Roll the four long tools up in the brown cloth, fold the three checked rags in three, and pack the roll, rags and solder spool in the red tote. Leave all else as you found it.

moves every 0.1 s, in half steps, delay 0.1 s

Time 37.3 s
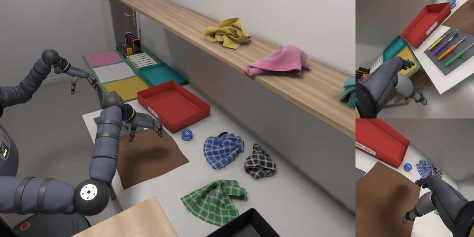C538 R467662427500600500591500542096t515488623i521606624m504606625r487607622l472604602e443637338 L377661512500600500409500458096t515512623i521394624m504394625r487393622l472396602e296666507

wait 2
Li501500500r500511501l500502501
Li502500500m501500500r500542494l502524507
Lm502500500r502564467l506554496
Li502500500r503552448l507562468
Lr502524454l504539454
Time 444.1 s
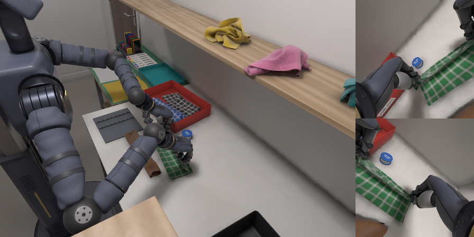C538 R504674410505600503587494549000t515541625i522551626m502550625r487547622l472549610e439643329 L486675455506600502404506472000t513455623i522449626m502450626r488453621l472451610e422623519

R509432504505498493500 L507434507502498491500e507466507
R509432504506498491500 L505432505502498491500e509460504
R507432503506498491500 L505430505504500491500
R507430503504500491500 L505430505504500489500
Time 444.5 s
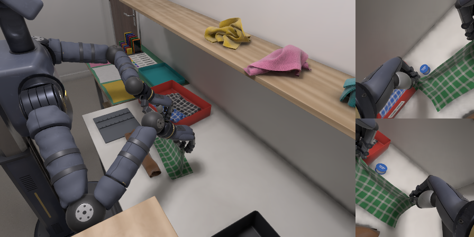C538 R506660411512599507586486549000t515541625i522551626m502550625r487547622l472549610e442639328 L488660456513599504405513471000t513455623i523449626m502450626r488453621l472451610e423616521

R507430505504500491500 L505432505504498489500
R507430507506498489500 L503432506502498489500
R507432505506498489500 L503432506502500489500e501462508
R507430505506500491500 L503432506504500489500e503462504
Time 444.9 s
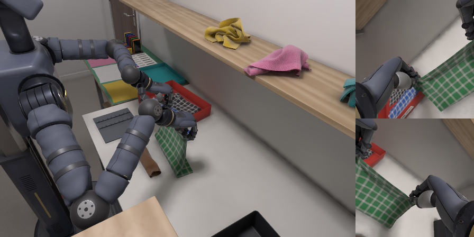C538 R508644412519598511584478550000t515541625i522551626m502550625r487547622l472549610e446634328 L489645457521598506407522471000t513455623i523449626m502450626r488453621l472451610e424609522

R507430507506498491500 L503432507504498489500e502464502
R508432509506498489500 L503434507504498487500e501462504
R508432509508498488500 L504432509504496487500
R508434511508496490500t505538481 L502432512506496489500
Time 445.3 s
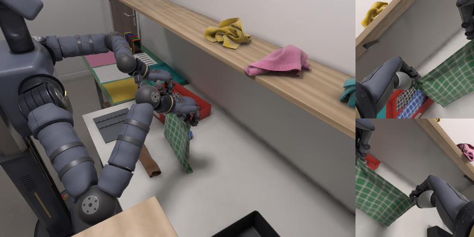C538 R510629414527595516581469549000t515541625i522550626m502550625r487547622l472549610e450631329 L491630459530595509410531470000t513455623i523449626m502450626r488453621l472451610e425600523

R508432513508496488500 L502432512506498489500
R507434517508496488500 L503434514504496487500
R508436521508496488500m503489495 L501436518503496485500
R506442531510496486500t505538480 L499440525505496485500e489464516
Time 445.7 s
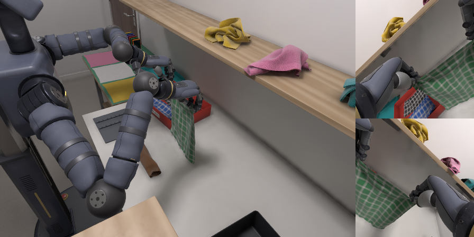C538 R512614417534591522577459549000t515542625i522551626m502550625r487547622l472549610e456627332 L492615462538591514414540469000t513455623i523449626m502450626r488453621l472451610e424593523

R504450542509494484500 L494446534507494482500
R498462553510492486500 L486458545507492484500
R491474563508492490500 L480472557506492489500
R488482567506494491500 L479478563504494489500
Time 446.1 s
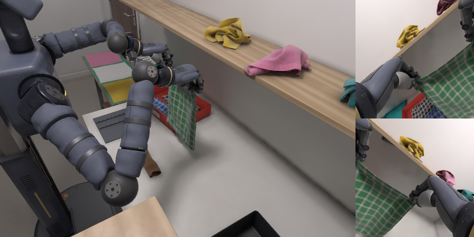C538 R513603428542586530570448550000t515541625i522551626m505551626r487547622l472549610e463627340 L490604470548586520421552468000t513455623i523449626m502450626r488453621l472451610e421587528

R486484568506494491500 L477484563504494491500e466494549
R484488568507494493500 L475488562504494491500e464494547
R482492566507494493500 L473490562504494491500e462496546
R482494566507494493500 L473494562504494491500
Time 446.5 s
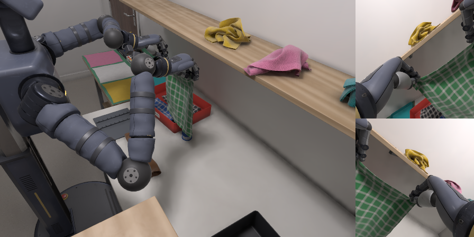C538 R510600443545581536564442550000t515541625i522550626m505551626r487547622l472549610e470630352 L485600485553581525426558466000t513455623i523449626m502450626r488453621l472451609e414586538

R482496566507494493500 L475498564504494491500
R482500566505494493500 L475502564503494493500
R480502567505496493500 L473502564503494495500e451506544
R478500565505496495500 L471500562503496495500e447506543
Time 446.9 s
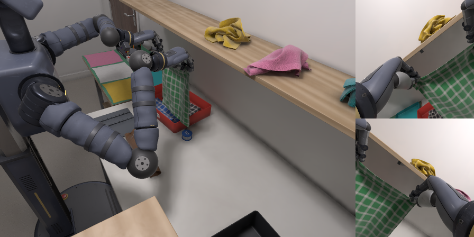C538 R506600458548577541559437550000t515541625i522550626m505551626r487547622l472549610e474633365 L479600499556577529432564464000t513455623i523449626m502450626r488453621l472451609e404587549

R476500566505496495500 L471500562503496495500e443508543
R476502566505496495500 L471502562503496495500e442506537
R478502565503496495500 L473500562503494493500
R478502565503496495500 L473500562503494493500
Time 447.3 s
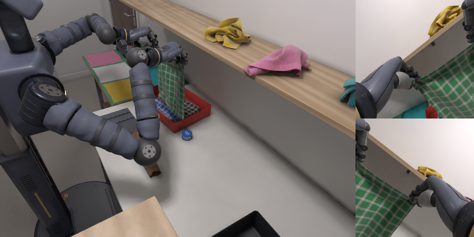C538 R501600473550574545555433550000t515541625i522550626m505551626r487547622l472549610e475635379 L473600513558574533435567464000t513455623i523449626m502450626r488453621l472451609e392589558

R478502565505496495500 L473502562503496495500
R478504565507494495500 L471504562505496495500e430508529
R482504565507494495500 L473504562505494493500
R493510558507494493500 L482510554504494489500
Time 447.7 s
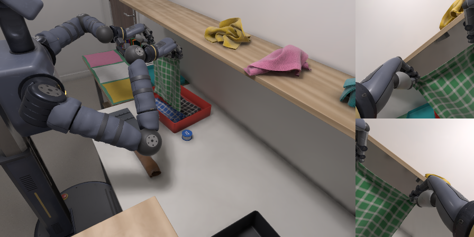C538 R496600488551570550550429549000t515541625i522550626m505551626r487547622l472549610e475637392 L467600527560570537440571464000t513455623i523449626m502450626r488453621l472451609e377591565

R506516552508494490500 L494520546506496489500
R515528536509496492500 L508528533506496491500
R518536519507498495500 L516534521505498493500
R518536509505500495500 L518534511503500495500
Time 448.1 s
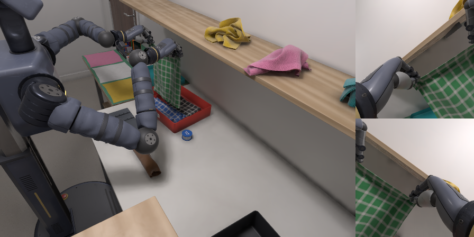C538 R497605498553565555545424547000t515541625i522550626m505551626r487547622l472549610e472642397 L467605536564564542446577465000t513455623i523449626m502450626r488453621l472451609e368596568

R516528507e492514487 L516528507503500495500
R511520506504500497500 L509520506
R507514503 L507514505
R502508500
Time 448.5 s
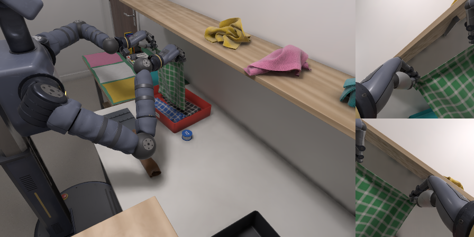C538 R500611500554562557543421545000t515541625i522550626m505551626r487547622l472549610e469645395 L470611538566562543448579466000t513455623i523449626m502450626r488453621l472451610e368600568

hold
hold
hold
L500500500
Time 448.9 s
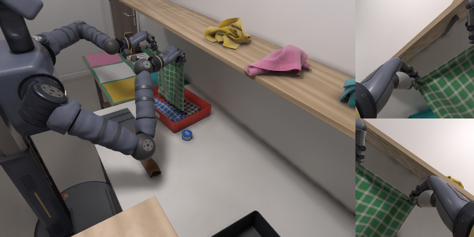C538 R501611500554562557543421544000t515541625i522550626m505551626r487547622l472549610e469646394 L470611538566562543448579466000t513455623i523449626m502450626r488453621l472451609e369601568

hold
hold
hold
hold
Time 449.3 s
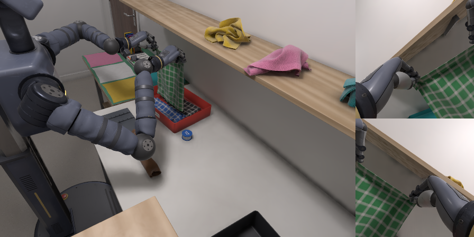C538 R501611500554562557543421544000t515541625i522550626m505551626r487547622l472549610e469646394 L470611538566562543448579466000t513455623i523449626m502450626r488453621l472451610e369601568

hold
hold
hold
hold
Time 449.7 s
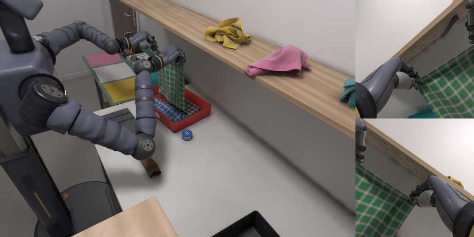C538 R501611500554562557543421544000t515541625i522550626m505551626r487547622l472549610e469646394 L470611538566562543448579466000t513455623i523449626m502450626r488453621l472451610e369601568

hold
hold
hold
hold
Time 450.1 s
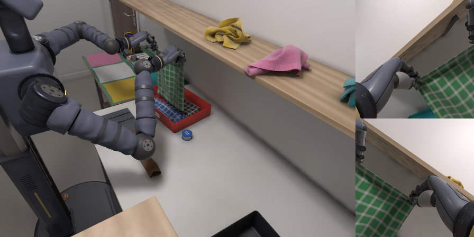C538 R501611500554562557543421544000t515541625i522550626m505551626r487547622l472549610e469646394 L470611538566562543448579466000t513455623i523449626m502450626r488453621l472451610e369601568

hold
hold
hold
hold
